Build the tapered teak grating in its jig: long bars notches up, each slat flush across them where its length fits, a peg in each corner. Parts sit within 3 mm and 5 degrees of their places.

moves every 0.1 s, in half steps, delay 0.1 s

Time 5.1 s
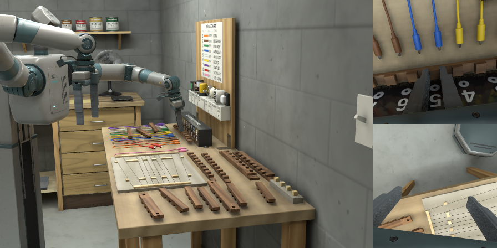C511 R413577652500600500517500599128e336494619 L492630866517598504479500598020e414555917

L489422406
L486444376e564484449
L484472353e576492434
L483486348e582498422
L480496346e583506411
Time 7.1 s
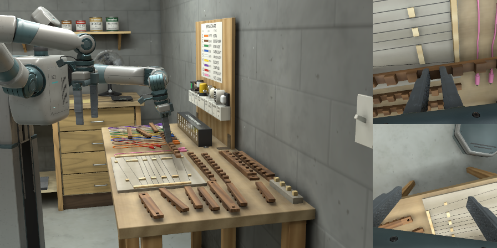C511 R413577652500600500517500599128e335494619 L479619740516599505478499598020e459554822

L483502348
L484510352
L486528368
L487544390
L490552428
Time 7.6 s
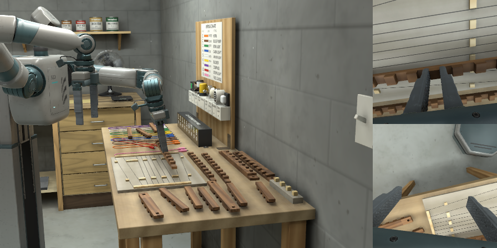C511 R413577652500600500517500599128e335494619 L476624709516599505478499598020e451555790

L495546462
L499530488
L500514500
hold
hold
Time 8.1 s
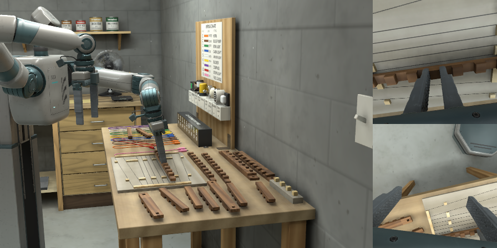C511 R413577652500600500517500599128e335494619 L476630704517598504479500598020e449559785

hold
hold
hold
L500498506
hold
hold
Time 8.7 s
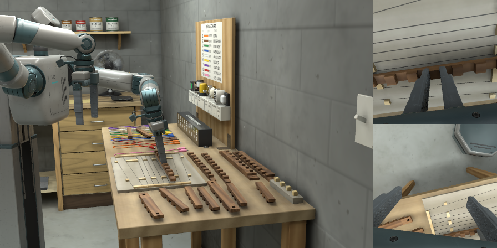C511 R413577652500600500517500599128e335494619 L476630704517598504479500598020e449559786

L497496503
hold
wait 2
L499500502
L498504500
L498508500
